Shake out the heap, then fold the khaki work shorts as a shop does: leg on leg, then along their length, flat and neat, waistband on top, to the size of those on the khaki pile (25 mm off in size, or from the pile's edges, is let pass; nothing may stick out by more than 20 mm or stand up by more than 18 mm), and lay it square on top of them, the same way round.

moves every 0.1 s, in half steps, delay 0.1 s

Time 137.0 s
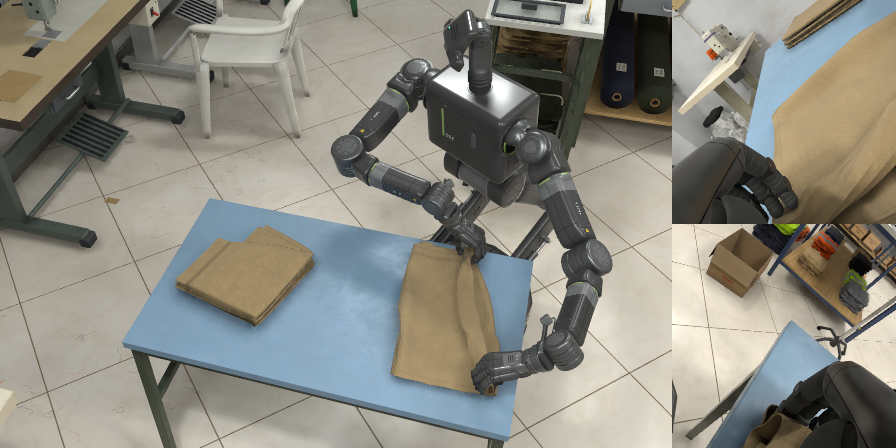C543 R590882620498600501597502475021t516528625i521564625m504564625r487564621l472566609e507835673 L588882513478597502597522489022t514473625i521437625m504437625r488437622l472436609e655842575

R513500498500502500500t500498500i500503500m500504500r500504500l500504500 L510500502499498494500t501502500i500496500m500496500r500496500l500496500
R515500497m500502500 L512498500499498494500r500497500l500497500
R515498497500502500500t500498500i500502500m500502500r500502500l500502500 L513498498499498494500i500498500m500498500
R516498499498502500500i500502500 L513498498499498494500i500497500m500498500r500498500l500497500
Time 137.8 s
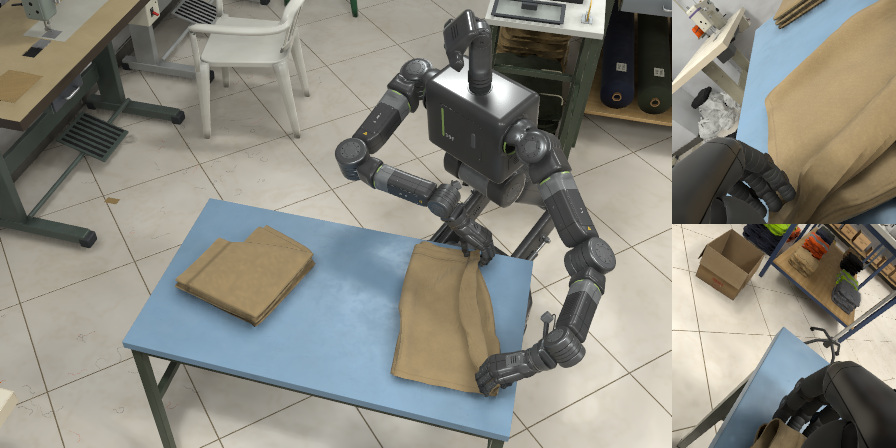C543 R596883619500600500596501472029t515524625i521569625m504568626r487569621l472571609e511836670 L593882511488599501599512492030t515476624i521431625m504431625r488431622l472428609e656840574

R528496493500504500500 L529496495
R530496493t500500499 L530494493498496498500i499501500
R525496495500504500500 L530494493
R519494497498504500500t500501499 L529492495500496498500
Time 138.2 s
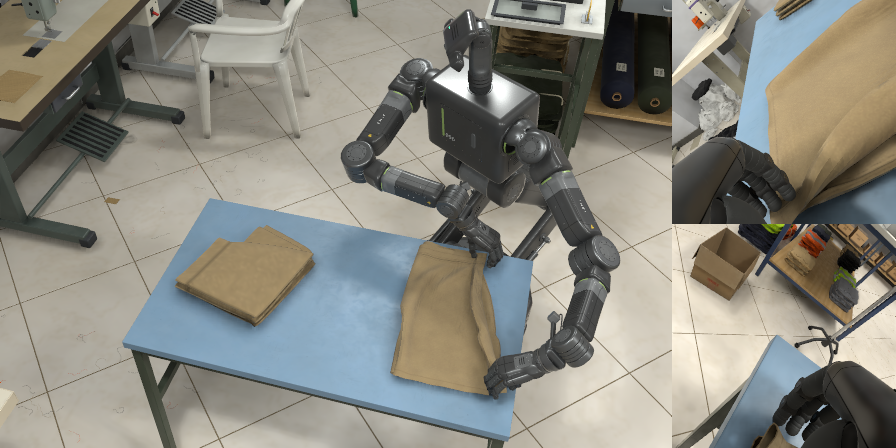C543 R601882617499600501596501470030t515524625i521569625m504569626r487570621l472571609e515836667 L599882510490599500599510494030t515475624i521431625m504431625r488431622l472428609e659839575

R508490500498508500500 L527488497501496496500
R498482500498510500500 L524482501499494496500
R489472496500512500500 L523474506499496496500i501500500
R483464495500512500500t500500501 L524466511501496496500
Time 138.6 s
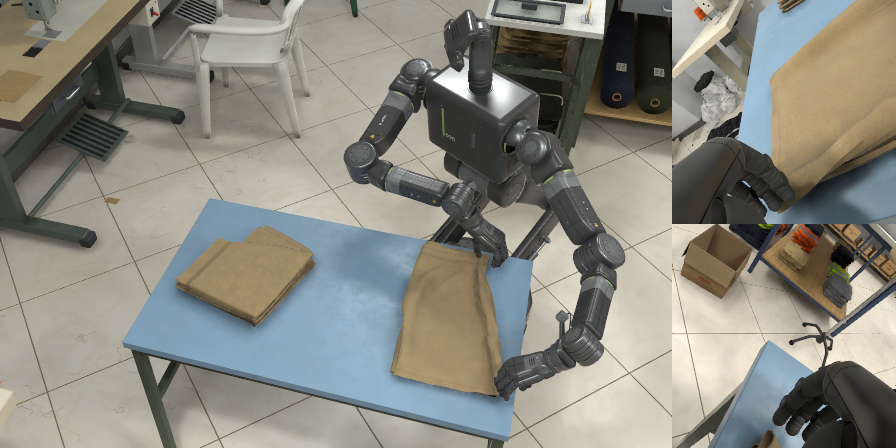C543 R603881616500600500594500466030t515524624i521569625m504569626r487570621l472571609e516835666 L604880508492600500600508497029t515475624i520431625m504431625r488431622l472428609e662837575

R477456492500510500500 L524458515501494496500
R471452491500510500500e484468501 L525454519501494494500
R467446490500510500500 L522448523499496496500
R465442489500510500500e477450502 L522446523499496496500
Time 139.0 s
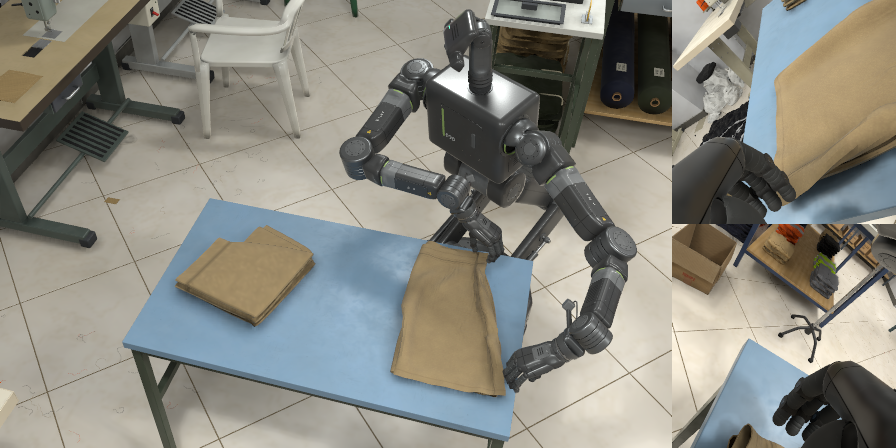C543 R599873614500600500591500459030t515524625i521569625m504569626r487570621l472571609e513831666 L609873511495600500600505501029t515475624i521431625m504431625r488431622l472428609e669833576

R461440489500510500500e475438503 L520446524501496496500
R459442488500508500500e473426505 L518446524501496496500
R459444490500508500500e476430510 L516446525500496498500
R459446492500508500500e477432512 L514448525500496498500
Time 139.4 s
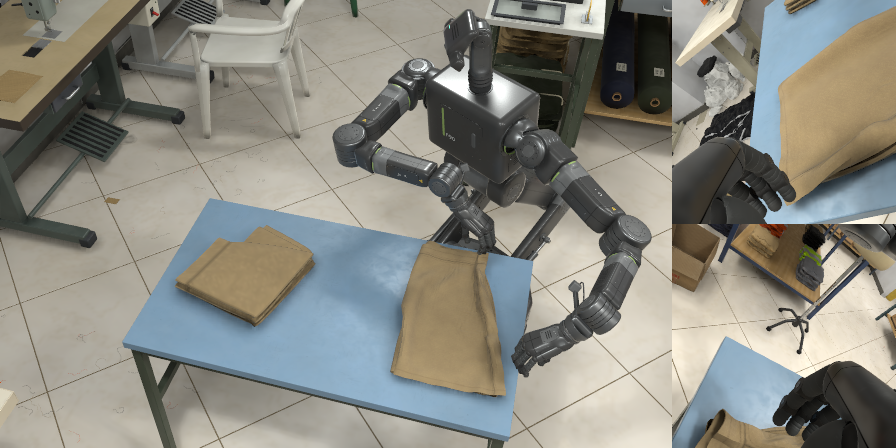C543 R592861612500600500588500453030t515524625i521569625m504569626r487570621l472571609e507819668 L613863514498600500600502504029t515475624i521431625m504431625r488431622l472428609e676825579

R460448495500506500500e481436515 L512452523
R464458495500506500500e486456512 L510460520500498498500e515482509
R478472498 L506474513
R492488500 L502490509
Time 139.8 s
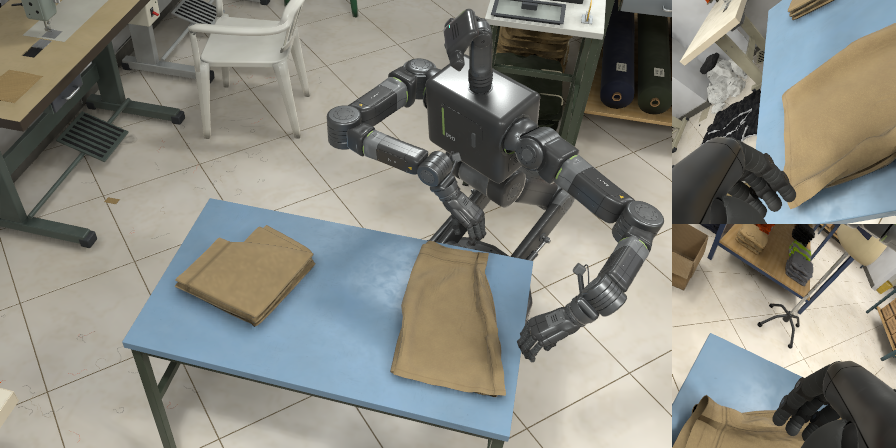C543 R584852610500600500586500449030t515524625i521569625m504569626r487570621l472571609e503807671 L615854518499600499600501506029t515475624i521431625m504431625r488431622l472428609e681816581

L501496504
hold
hold
R508510501500494500500 L487506506e491512494
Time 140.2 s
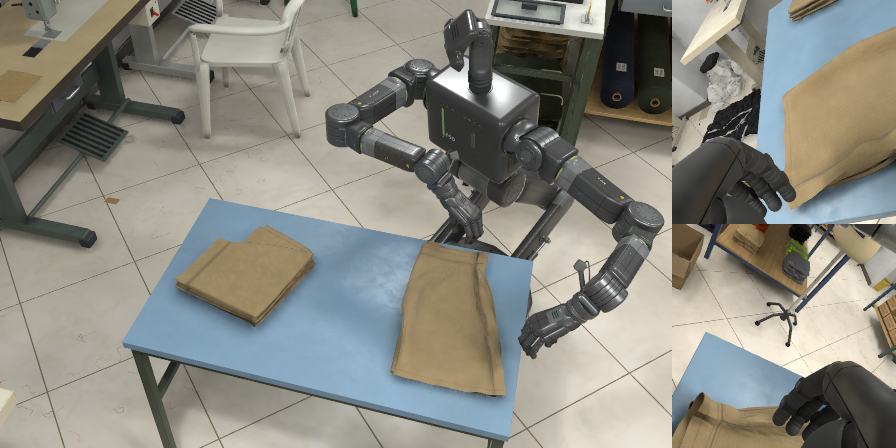C543 R583850610500600501585500448030t515524625i521569625m504569626r487570621l472571609e502806671 L616853519500600500600500506029t515475624i521431625m504431625r488431622l472428609e682817581

R516520499498490500500 L470516507500502500500e481526490
R523530496498486498500 L456524508500506500500
R523534496498486498500 L450526507500506500500
R525538497498482498500 L446530506500508500500
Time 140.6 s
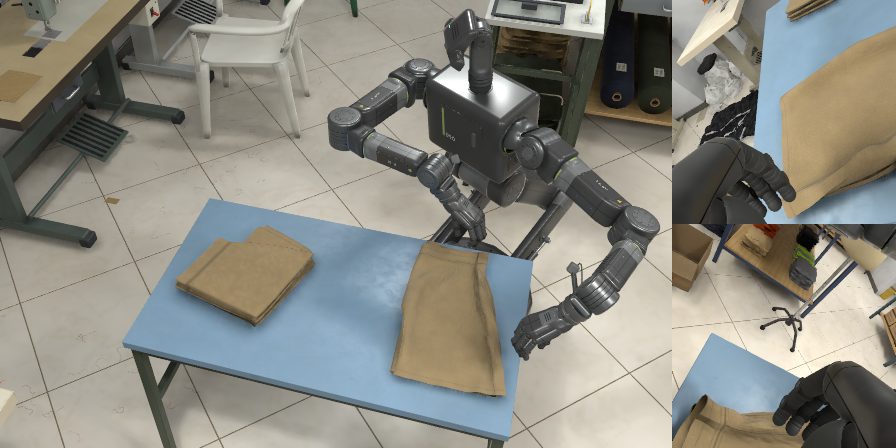C543 R585854609500600500588500453030t515524625i521569625m504569626r487570621l472571609e504809669 L611856520500600500600500504029t515475624i521431625m504431625r488431622l472428609e679821579

R527540497498480498500 L446532508500508500500
R527542497498478498500 L450536507500508500500
R525544497499478496500 L454538508498508500500
R519544497497478495500 L460538507498510500500
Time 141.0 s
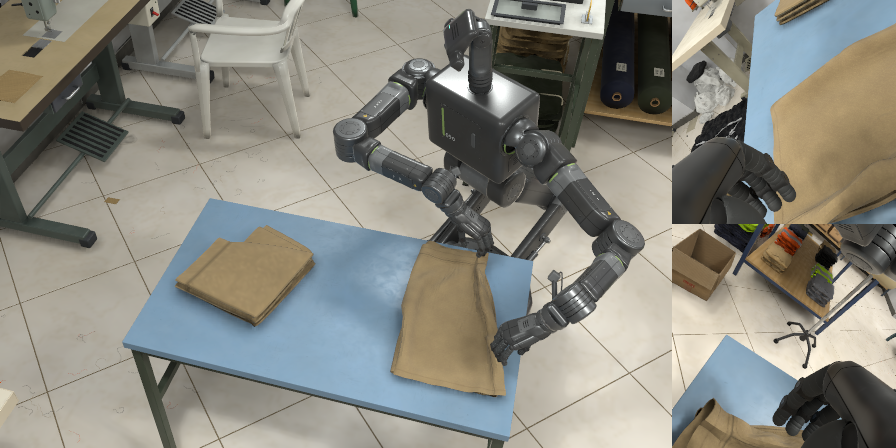C543 R591863608502600500594498465030t515524625i521569625m504569626r487570621l472571609e509817666 L600863521500600501600500499029t515475624i521431625m504431625r488431622l472428609e670830577

R514544501496478497500 L469538504500508500500
R510544502498484498500e518528493 L479540504500506500500
R506542501500492498500 L487538502
R504538501500498500500 L493536503
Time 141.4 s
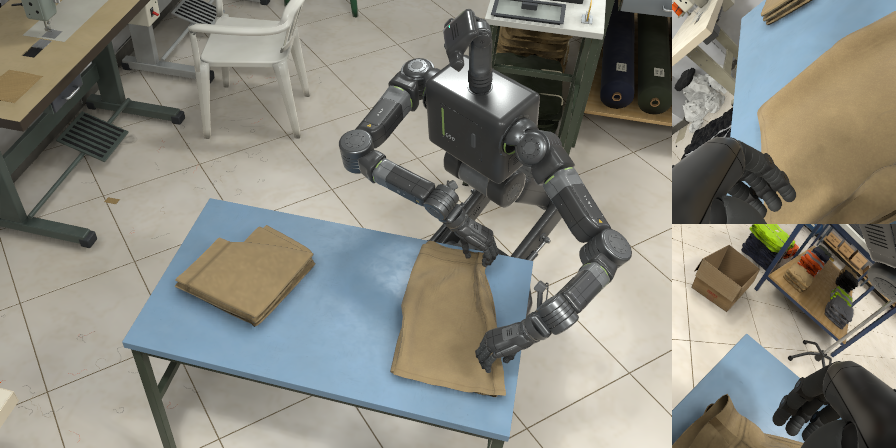C543 R594872607505600499598495479030t515524625i521569625m504569626r487570621l472571609e513825665 L594872521500600500600500493029t515475624i521431625m504431625r488431622l472428609e664835575

R504534501 L495534503
R502530500 L495530503
R500528502 L498528502
R500522502 L500522502
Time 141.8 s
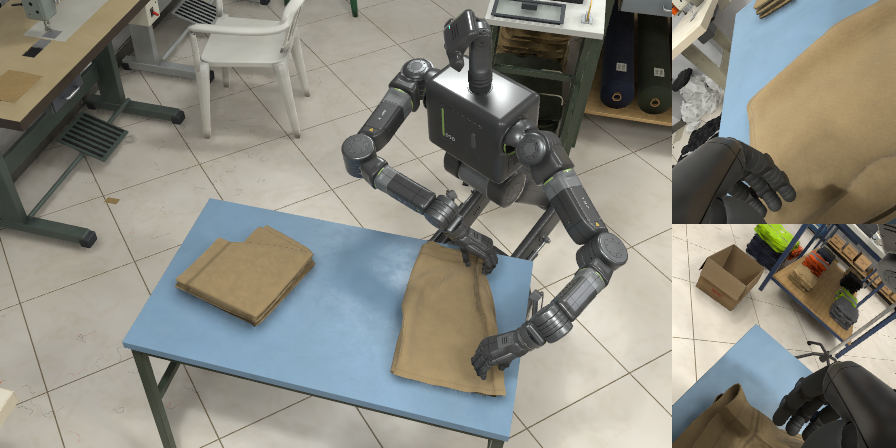C543 R595880607505600499598495480030t515524625i521569625m504569626r487570621l472571609e514829665 L592879521500600500600500493029t515475624i521431625m504431625r488431622l472428609e663839576

R500518502e507522503 L500518502
hold
L499502504
hold
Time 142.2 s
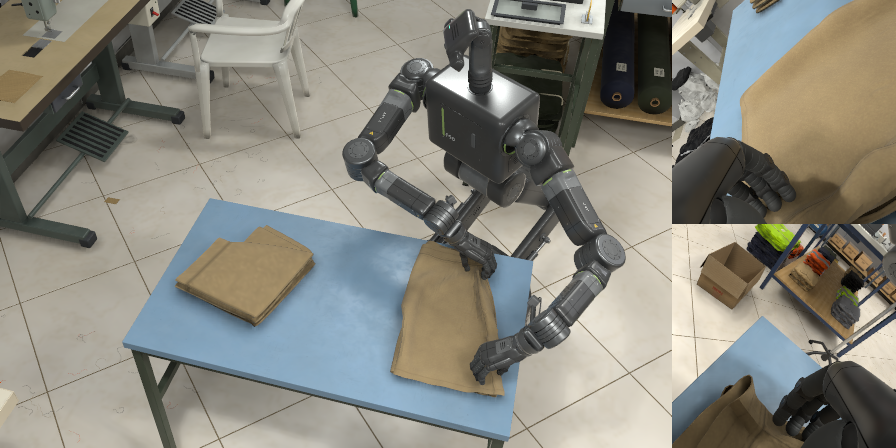C543 R594884607505600499598495480030t515524625i521569625m504569625r487570621l472571609e515832665 L592883521500600500600500493029t515475624i521431625m504431625r488431622l472428609e663840577

Rt500502500i500498500m500498500r500498500l500498500 Lt500498500i500502500m500502500r500502500l500502500
Rt501507499r500494500l500494500 Lt500493498i499503499r500506500l500506500
Rt501512497i500495499m500497499 Lt501485497i499507499m500504499
Rt501513497i500494499m500496499r500495500l500495500 Lt501483495i499509498m500505498l501505500
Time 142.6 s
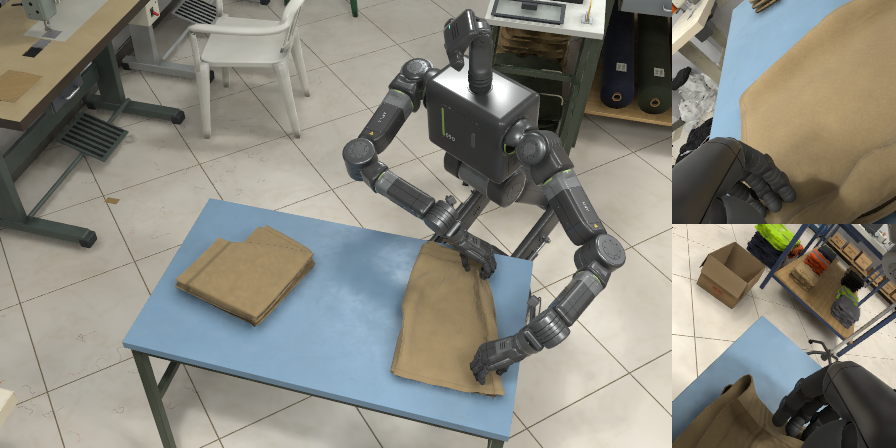C543 R594884607505600499598495480027t515526625i521568625m504567625r487568621l472569609e515832665 L592884521500600500600500493026t515473624i521433625m504432625r488433622l472430609e663840577

Rt501510497r500497500l500497500 Lt502484495i500508498r500502500
Rt501511497i500493499m500496499 Lt502485494i500509497m500506498r500503500l500503500
Rt501512496i500493498m500496499r500498500l500498500 Lt501487495i500508497m500505499l500503500
Rt501515494i500490497m500494498r500497500l500498500 Lt502486494i500510497m501505499r500503500
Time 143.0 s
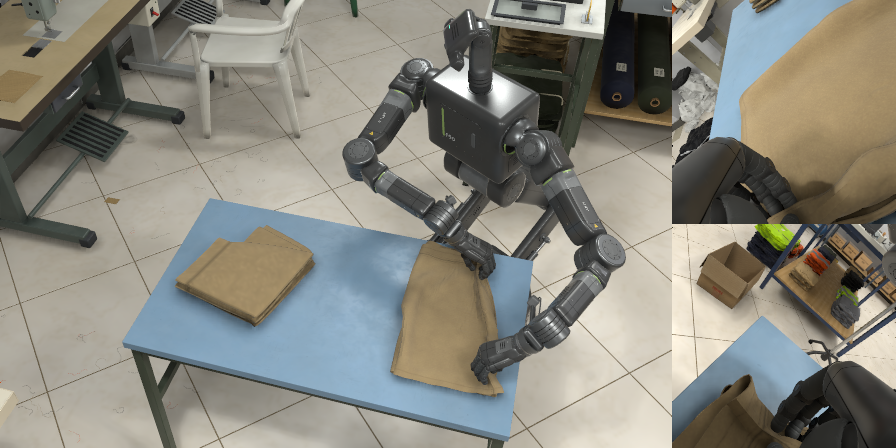C543 R594884607505600499598495480008t516540621i521561624m504563624r487562621l472564609e515832665 L592883521500600500600500493004t516457620i521440623m504437623r488437622l473435609e663840577

Rt501515493i500490496m500494498r500497500l500497500 Lt502482492i500513496m501506499l500502500
Rt502515493m500494498r500497500l500497500 Lt503479489i499516495m501507498r500503500l500502500
Rt502519491i499487495m500494498 Lt503475486i499518493m500509497r500503500l500503500
Rt503525486i499483493m501492497r500498500l500498500 Lt503474485i499519492m500509497r500503500l500503500
